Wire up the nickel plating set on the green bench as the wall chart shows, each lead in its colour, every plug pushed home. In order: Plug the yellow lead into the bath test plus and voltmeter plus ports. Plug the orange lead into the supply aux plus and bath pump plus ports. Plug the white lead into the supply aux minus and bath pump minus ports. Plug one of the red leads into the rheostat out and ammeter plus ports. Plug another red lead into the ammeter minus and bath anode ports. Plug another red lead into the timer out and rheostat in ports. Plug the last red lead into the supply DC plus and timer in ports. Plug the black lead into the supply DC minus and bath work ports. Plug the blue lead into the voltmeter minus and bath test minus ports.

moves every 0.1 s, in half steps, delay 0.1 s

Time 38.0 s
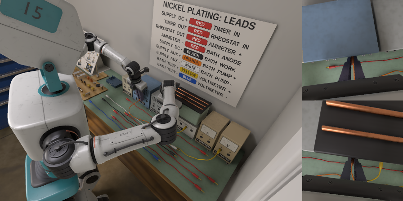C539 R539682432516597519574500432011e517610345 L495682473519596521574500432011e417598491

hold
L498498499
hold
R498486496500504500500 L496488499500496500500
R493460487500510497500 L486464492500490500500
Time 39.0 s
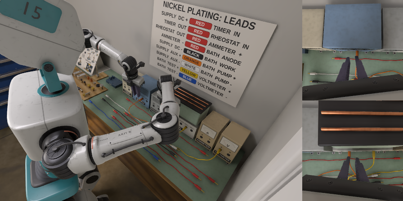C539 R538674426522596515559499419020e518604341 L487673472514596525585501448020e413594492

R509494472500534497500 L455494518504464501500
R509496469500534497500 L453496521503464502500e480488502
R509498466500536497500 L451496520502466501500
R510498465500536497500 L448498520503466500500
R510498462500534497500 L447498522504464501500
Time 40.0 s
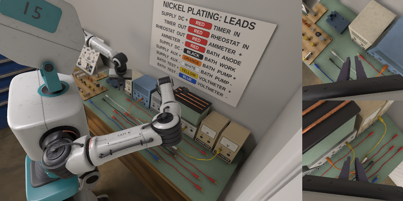C539 R543672407531595497498497400017e518599335 L461672483495594532599502511017e399592495

R507506465500536497500 L454502517503466502500
R506508467500536497500 L452504519503464500500
R505510468500534497500 L452508519503464500500
R506510469500534497500 L454512517502466501500
R505514471500536497500 L455514515503466502500
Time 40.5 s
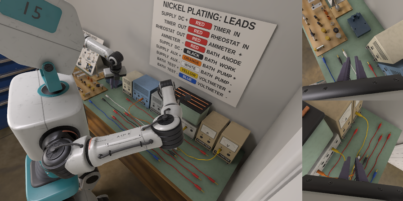C539 R545673397531594485462498408017e519599333 L447673489483594531589501546017e391594497

R505516471498536496500 L455516515504464501500e475508503
R504516472498534496500 L458520515503464500500
R505514478500530497500 L463518512502470501500
R504512482501522498500 L471514511502478501500
R501508488500512500500 L482508506502486501500
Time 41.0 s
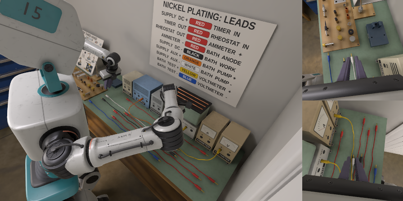C539 R547677389527593475434499425017e519601333 L435677492473593526569500572017e384598499

L493504502
R500502500500502500500
hold
hold
hold
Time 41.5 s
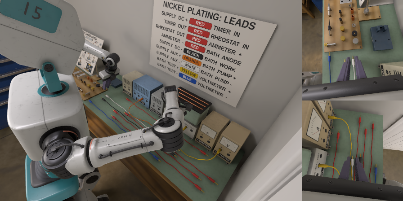C539 R547679388526593474430500429017e519602333 L433678493471592525565500576017e382599499

hold
L502500501
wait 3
R512502484498490499484 L500504500
R526508470498482499500 L501510498501502498500
R529518467500480500500 L504512495
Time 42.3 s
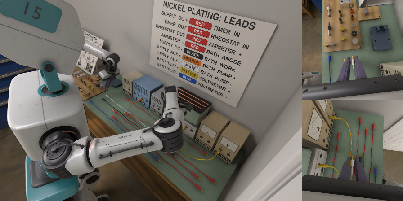C539 R548679387527593474432499427017e519601331 L433679494471592525565500576017e383599499

R524530473500484500500 L502514494500502500500
R514542483500490500500 L504518495498504499500
R505550494 L504520495
R500550500 L502522497500502500500
R500546500 L502520497500504500500
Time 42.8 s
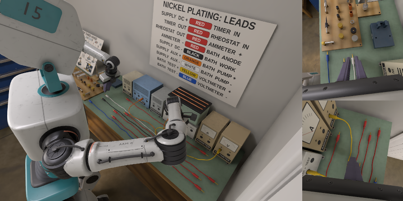C539 R553688381530593478441499419000e521606324 L434683492473593525567499574017e384600499

R500530500 L502518497e506512502
R500512500501500498517 L502516497e502518504
R499504502
R500502500 L500502500
L500500500
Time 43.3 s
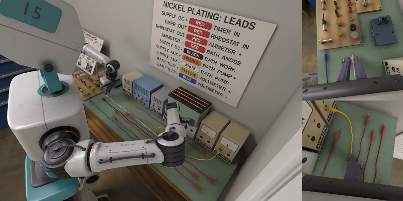C539 R553695381531593478441500419000e522609325 L434688491473593526568500573017e385603500

hold
hold
L500502500
R505500507 L500506500
R507500513 L501512498
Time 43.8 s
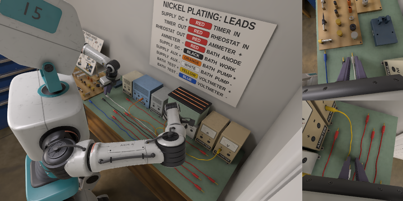C539 R553695381531593478441500419017e522609325 L434688491473593526568499573017e385603500

R494500518 L501516498
R478500518 L500516500
R471500518 L500516500
R471500518 L500516500
R472500519 L500512500
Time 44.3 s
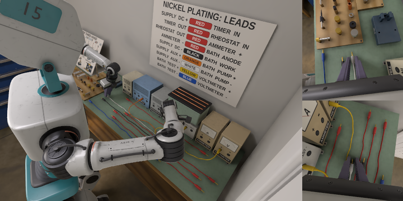C539 R550695385531593478441500419017e521609329 L434692491473593526568500573017e386605500

R474500520e496494525 L500508500
R482500514 L500508500
R489500507 L500510500
R496500502
hold
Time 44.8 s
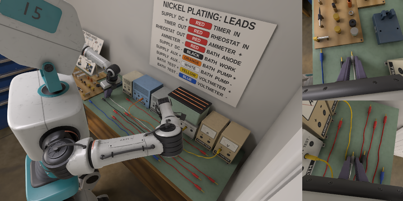C539 R544695389531593478441500419017e520608333 L434695491473593526568500573017e387606500

hold
R500500500500500500483 L500500500500500500483
hold
hold
hold
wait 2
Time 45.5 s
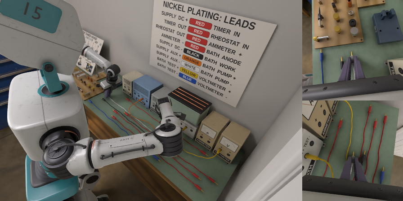C539 R544695389531593478441500419011e520608333 L434695491473593526568499573011e387606500

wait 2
R497474508500494500500 L509472495500506500500
R492450517500488500500 L519444489500514500500
R494452521500478500500 L526432487500524500500
R498466522499470502500 L533432488500532500500
R504474521500466500500 L538434487499536502500
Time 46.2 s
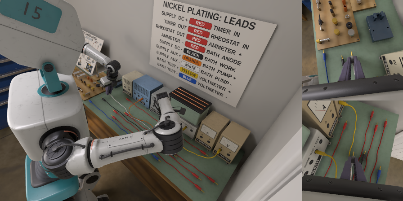C539 R543688392532593480447500415011e520604333 L437687490475593528573499568011e388602500

R503478522500466500500 L541436489499538502500
R503478525500464500500 L541438489500538500500
R503478528500464500500 L543444488500536500500
R503480528500466500500 L548454484500538500500
R505482527500466500500 L552466482500538500500
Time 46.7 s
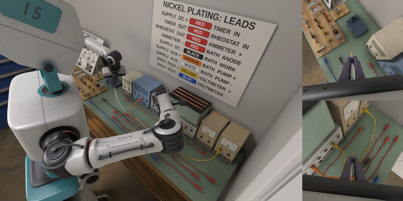C539 R544681399537593492480500402011e519601331 L449668486487593535594500535011e392595497

R505484527500464500500 L557480479501536498500
R502486527500464500500 L563492475501536498500
R500490526500466500500 L568502472500538500500
R500494526502466501500 L569508470500538500500
R497498526502466501500 L569510470500538500500e545494485
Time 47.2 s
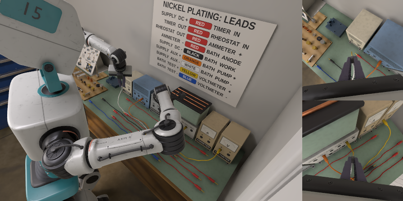C539 R544677406537593505514499401011e519600329 L465663480500593537600500500011e402592494

R496500525500466500500 L569512470498538499500e542496485
R496502525501464498500 L566516471500538497500
R495504526501464498500 L560522469500538497500
R493508525500466500500 L556530465500538500500
R493512525500466500500 L550538466500538500500
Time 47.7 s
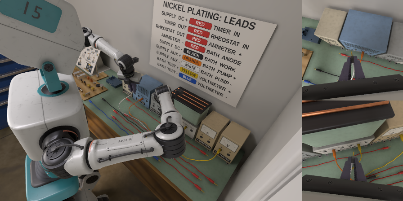C539 R543677413534592517546500411011e520602328 L484667471513593535593500464011e414592491

R491514524500466500500 L546546467500536497500
R491514521502468501500 L539548467500534497500
R492512517502474501500 L529540472500530500500
R494510513500480500500 L523530480500522500500
L513516490498510499500
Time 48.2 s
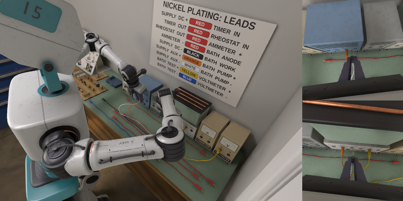C539 R541680419527593527571500429011e521605327 L495679463524593529577500436011e422598489

hold
R500500500500500500500
L498498499500500500500
hold
hold
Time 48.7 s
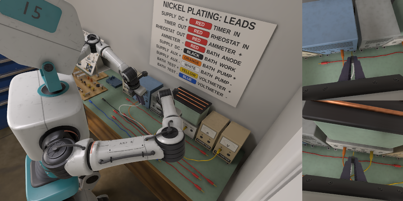C539 R541681420526593528574500432011e521606328 L497681461526593527574500432011e423599489

R503506505 L503508505
R507512511499500502500 L510514510
R510510510 L511512511
R510502510 L510504510
R510498510 L510500510
